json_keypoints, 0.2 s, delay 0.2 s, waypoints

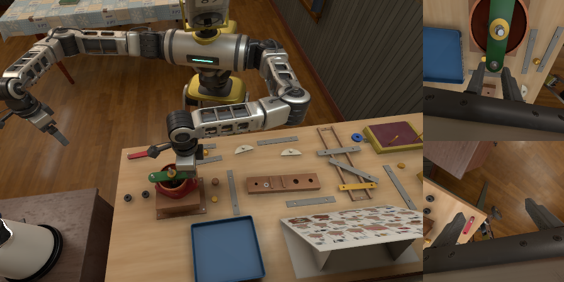R 447 -454 222, 0 0 -100, -37 -93 0, 107. L 475 45 211, 0 0 -100, -97 -23 0, 29. Base. Camera 776 206 827, -55 -16 -82, -22 97 -4
{"right": {"points": [447.9, -454.0, 342.2, 470.9, -395.2, 222.1, 424.1, -512.8, 222.3]}, "left": {"points": [475.4, 45.3, 331.4, 451.3, 39.9, 211.4, 499.1, 51.1, 211.3]}, "base": [0.0, 0.0, 0.000]}

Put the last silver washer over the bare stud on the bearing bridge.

{"right": {"points": [446.9, -454.1, 342.6, 470.2, -394.9, 222.7, 424.2, -512.9, 222.4]}, "left": {"points": [464.9, 77.9, 339.7, 441.0, 72.1, 219.7, 488.8, 83.5, 219.7]}, "base": [-0.1, 0.1, 0.000]}
